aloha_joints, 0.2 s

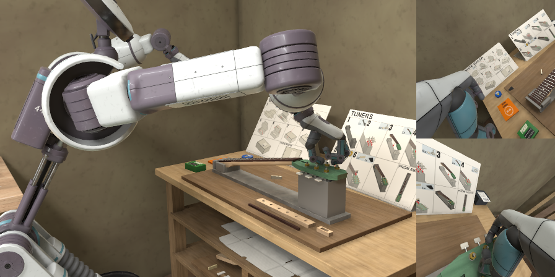R joints 134 42 -114 109 61 -86 111, 762 -201 169, -1 -1 -100, 76 -65 0, 6, tips 24 39 133, 27 77 135, 9 55 93. L joints 114 97 -66 121 85 -73 26, 562 518 350, 0 0 -100, -100 0 0, 42, tips 22 -16 147, 21 -101 148, 9 -55 93. Torso joints 424. Base. Camera -19 -1274 566, 33 92 -23, 94 -35 -4
[1.997, 1.694, -1.159, 2.115, 1.483, -1.268, 0.454, 0.35, 0.022, -0.016, 0.147, 0.021, -0.101, 0.148, 0.009, -0.055, 0.093, 2.336, 0.735, -1.989, 1.910, 1.068, -1.496, 1.936, 0.05, 0.024, 0.039, 0.133, 0.027, 0.077, 0.135, 0.009, 0.055, 0.093, 0.424, 0.000, 0.000, 0.000]

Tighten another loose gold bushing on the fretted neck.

[1.994, 1.694, -1.163, 2.115, 1.481, -1.265, 0.455, 0.35, 0.021, -0.016, 0.147, 0.021, -0.101, 0.148, 0.009, -0.055, 0.092, 2.342, 0.837, -2.000, 1.959, 0.994, -1.238, 1.582, 0.05, 0.023, 0.039, 0.133, 0.026, 0.077, 0.135, 0.009, 0.055, 0.093, 0.426, 0.000, 0.000, 0.000]
